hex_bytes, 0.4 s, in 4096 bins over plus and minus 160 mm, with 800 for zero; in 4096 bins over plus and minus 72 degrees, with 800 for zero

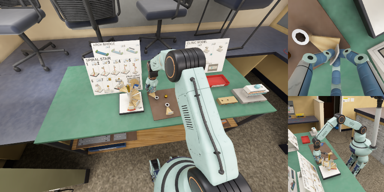R 60 685 549, 0 100 0, -55 0 83, 4, tips 0 -11 148, 9 5 147, -7 5 148. Base. Camera 726, 0 81 58, 100 0 0

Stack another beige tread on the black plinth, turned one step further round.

80A7FE7008008007F9E1B8009147496D77476F694F7406DC800800800
